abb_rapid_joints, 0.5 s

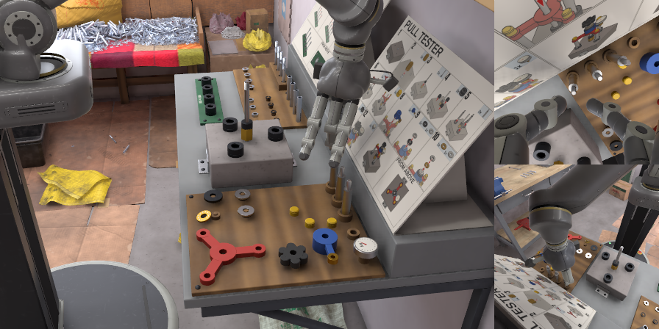R joints -3 51 -37 80 11 71 71, 657 -226 143, -5 -3 -100, -65 -76 5, 27, tips 0 -26 176, 30 121 161, 0 24 178, -30 122 160. Torso joints 777. Camera 220 -1124 716, 22 81 -55, 97 -26 0
MoveAbsJ [-2.9,51.4,-37.3,80.3,10.7,71.2,71.4], vmax, fine, tool0;
g_MoveTo 26.5;
Set_thumb [0.0,-26.0,176.0];
Set_index [30.3,120.7,160.6];
Set_middle [0.0,23.8,177.8];
Set_ring [-30.3,121.7,159.7];
Set_torso [776.8];

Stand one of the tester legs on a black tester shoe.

MoveAbsJ [-2.9,51.8,-37.0,80.8,11.9,69.1,71.8], vmax, fine, tool0;
g_MoveTo 27.0;
Set_thumb [0.0,-25.9,176.1];
Set_index [30.3,125.6,155.9];
Set_middle [0.0,24.5,177.9];
Set_ring [-30.3,125.2,156.3];
